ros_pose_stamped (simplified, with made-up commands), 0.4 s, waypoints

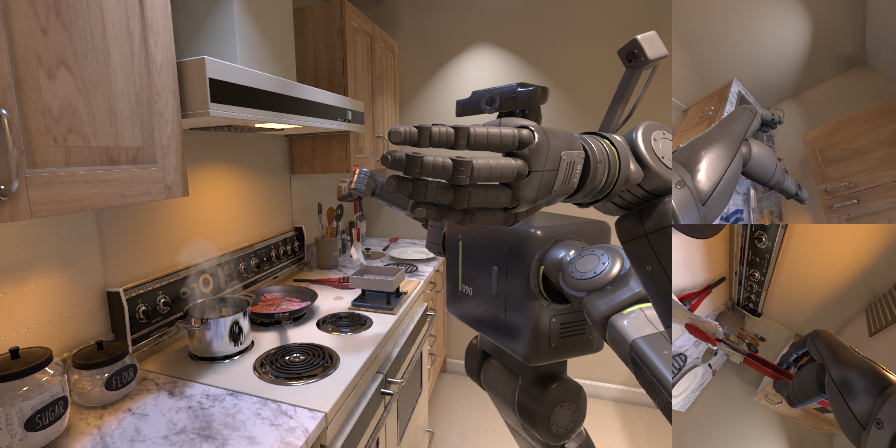R 87 -704 416, -64 -73 -24, 76 -65 -5, 9, tips 15 33 123, 20 58 124, 6 57 123, -12 56 121, -27 56 109. L 392 370 579, 83 -53 17, -55 -83 11, 96, tips 15 12 123, 21 -106 124, 4 -106 125, -13 -107 122, -28 -104 102. Base. Camera 550 687 567, -26 -95 -16, -96 27 -4
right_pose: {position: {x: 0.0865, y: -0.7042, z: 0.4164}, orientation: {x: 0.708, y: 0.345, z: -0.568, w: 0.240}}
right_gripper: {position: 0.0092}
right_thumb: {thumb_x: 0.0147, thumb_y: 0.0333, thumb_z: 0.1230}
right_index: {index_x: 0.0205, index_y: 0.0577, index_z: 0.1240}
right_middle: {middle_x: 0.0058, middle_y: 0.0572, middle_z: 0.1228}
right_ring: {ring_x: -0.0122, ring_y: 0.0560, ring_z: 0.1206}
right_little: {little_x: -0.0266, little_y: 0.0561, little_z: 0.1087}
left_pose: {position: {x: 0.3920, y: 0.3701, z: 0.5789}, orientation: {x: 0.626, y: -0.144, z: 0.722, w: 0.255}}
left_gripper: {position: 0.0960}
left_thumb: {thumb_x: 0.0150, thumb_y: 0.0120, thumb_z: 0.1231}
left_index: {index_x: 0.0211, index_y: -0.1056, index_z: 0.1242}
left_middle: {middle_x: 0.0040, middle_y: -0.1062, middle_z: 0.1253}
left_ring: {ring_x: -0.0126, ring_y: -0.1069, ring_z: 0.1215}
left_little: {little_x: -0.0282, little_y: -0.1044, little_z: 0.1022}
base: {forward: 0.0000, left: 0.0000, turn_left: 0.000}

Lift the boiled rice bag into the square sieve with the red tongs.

right_pose: {position: {x: -0.0015, y: -0.7127, z: 0.4182}, orientation: {x: 0.725, y: 0.349, z: -0.563, w: 0.189}}
right_gripper: {position: 0.0002}
right_thumb: {thumb_x: 0.0147, thumb_y: 0.0733, thumb_z: 0.1010}
right_index: {index_x: 0.0195, index_y: 0.0347, index_z: 0.1130}
right_middle: {middle_x: 0.0051, middle_y: 0.0439, middle_z: 0.1155}
right_ring: {ring_x: -0.0113, ring_y: 0.0501, ring_z: 0.1187}
right_little: {little_x: -0.0274, little_y: 0.0555, little_z: 0.1087}
left_pose: {position: {x: 0.3927, y: 0.3703, z: 0.5787}, orientation: {x: 0.626, y: -0.145, z: 0.723, w: 0.254}}
base: {forward: 0.0006, left: 0.0004, turn_left: 0.000}
